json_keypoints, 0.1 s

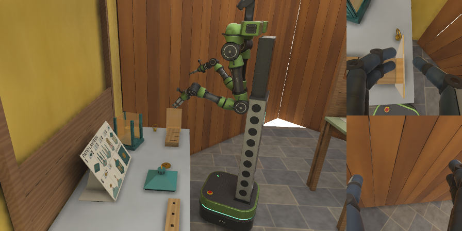R 519 -381 398, 69 -62 -37, -52 -79 33, 126, tips 0 -75 146, 12 74 147, -12 74 147. L 475 206 238, 66 13 -74, 29 -95 9, 25, tips 0 22 146, 12 -20 146, -12 -20 147. Base. Camera -256 1855 875, 38 -85 -37, -91 -42 2
{"right": {"points": [436.0, -307.0, 442.5, 557.1, -323.6, 373.3, 481.0, -438.4, 421.8], "thumb": [0.0, -74.9, 145.6], "index": [11.5, 73.7, 146.7], "middle": [-11.5, 73.7, 146.7]}, "left": {"points": [395.8, 191.0, 326.6, 481.9, 185.0, 240.2, 468.8, 227.9, 236.0], "thumb": [0.0, 21.7, 145.6], "index": [11.5, -20.4, 146.4], "middle": [-11.5, -20.5, 146.6]}, "base": [0.0, 0.0, 0.000]}

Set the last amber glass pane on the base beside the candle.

{"right": {"points": [435.8, -307.0, 442.6, 557.0, -323.6, 373.4, 480.8, -438.4, 421.9], "index": [11.5, 73.6, 146.7], "middle": [-11.5, 73.6, 146.8]}, "left": {"points": [395.5, 190.7, 324.0, 481.5, 184.0, 237.5, 468.4, 227.5, 233.2], "thumb": [0.0, 22.0, 145.6], "index": [11.5, -20.8, 146.5], "middle": [-11.5, -20.8, 146.7]}, "base": [0.0, -0.1, 0.000]}
